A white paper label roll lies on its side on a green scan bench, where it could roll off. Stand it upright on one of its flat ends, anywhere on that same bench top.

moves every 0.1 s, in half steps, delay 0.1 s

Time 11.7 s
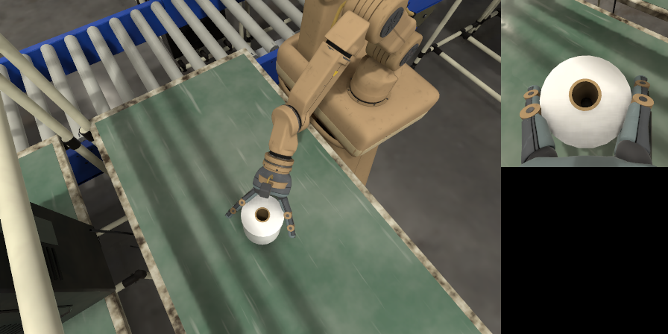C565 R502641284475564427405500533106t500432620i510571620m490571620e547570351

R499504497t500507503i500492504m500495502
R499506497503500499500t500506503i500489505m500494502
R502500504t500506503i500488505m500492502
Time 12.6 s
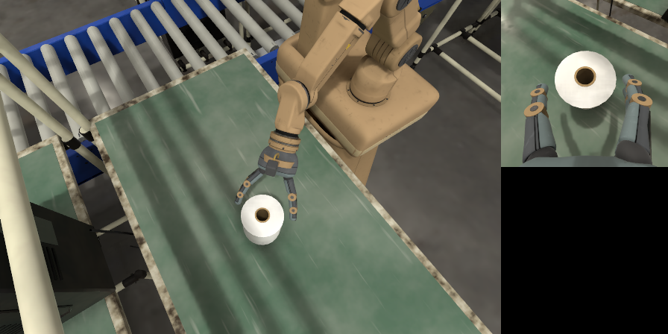C565 R506628295475564428405500533106t500440624i510559624m490562623e556559363

R519422549i500503499
R513440536
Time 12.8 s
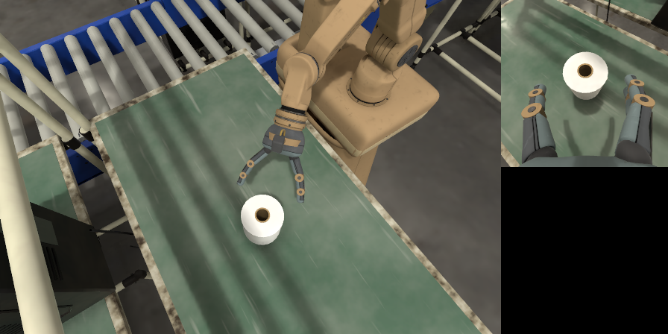C565 R508621300475564427406500533106t500438623i510561623m490562623e559556366

R508462521
R505480508
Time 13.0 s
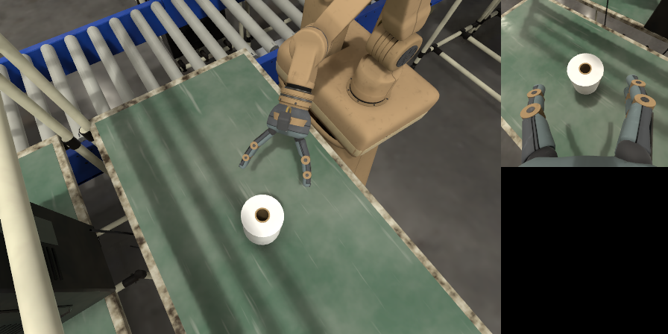C565 R509614304475564427406500533106t500437622i510562623m490563623e564554370

R502494501
hold
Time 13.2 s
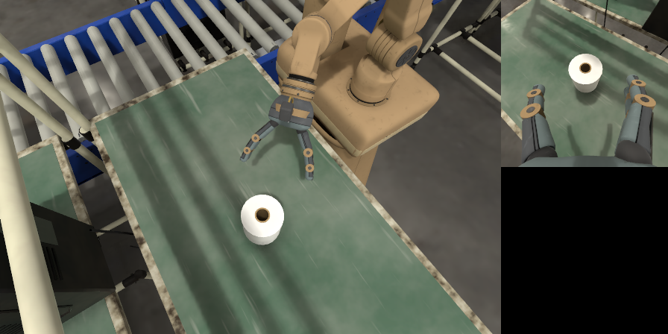C565 R510611305475564427405500533106t500437622i510563623m490563623e566553371

hold
hold
